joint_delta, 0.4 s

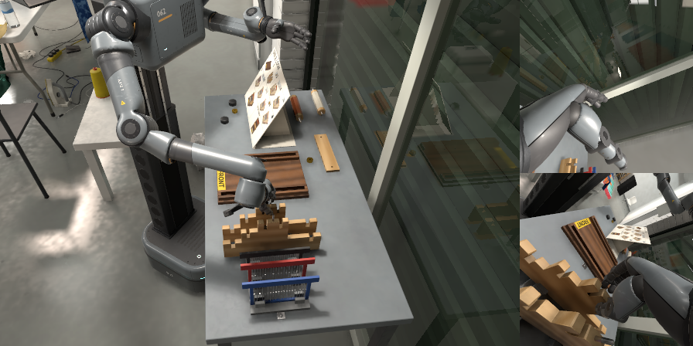R joints 32 33 -29 66 88 -80 -127, 579 -189 175, 34 28 -90, -63 78 1, 29, tips 17 24 124, 26 70 125, 6 70 125, -13 40 67. L joints -44 30 9 140 -80 12 -142, 415 222 541, 60 -79 16, -80 -56 22, 96, tips 17 13 122, 29 -106 124, 6 -107 125, -18 -107 121. Torso joints 903. Base. Camera 972 -886 1105, -37 61 -70, 85 52 0

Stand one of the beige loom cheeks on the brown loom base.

R508490496477497505489501t500499500i500501500m500500500r500500501 L501500500499501501499500
